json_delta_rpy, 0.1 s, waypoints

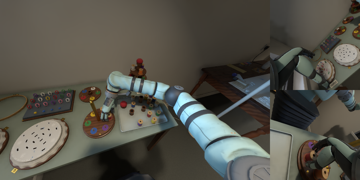R 484 -16 54, 0 0 -100, -70 71 1, 39, tips 12 14 104, 20 65 106, 5 65 105. L 349 440 339, -1 0 -100, -100 0 1, 81, tips 13 10 103, 18 -89 104, 3 -90 105. Base. Head -20 31. Camera 212 -29 519, 64 -29 -71, -33 -94 9

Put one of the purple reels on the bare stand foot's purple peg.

{"right": {"position": {"x": -17.6, "y": -22.2, "z": 23.5}, "rotation": {"roll": -0.5, "pitch": -0.3, "yaw": 0.3}, "grip": 0.49, "thumb": {"thumb_x": 0.1, "thumb_y": -0.3, "thumb_z": 0.0}, "index": {"index_x": 0.0, "index_y": 0.1, "index_z": 0.0}, "middle": {"middle_x": -0.1, "middle_y": 0.8, "middle_z": -0.1}}, "left": {"position": {"x": 0.0, "y": -0.2, "z": 0.2}, "rotation": {"roll": 0.0, "pitch": -0.3, "yaw": 0.1}}, "base": {"forward": -0.4, "left": -0.9, "turn_left": 0.0}, "head": {"pan": 0.4, "tilt": 0.0}}
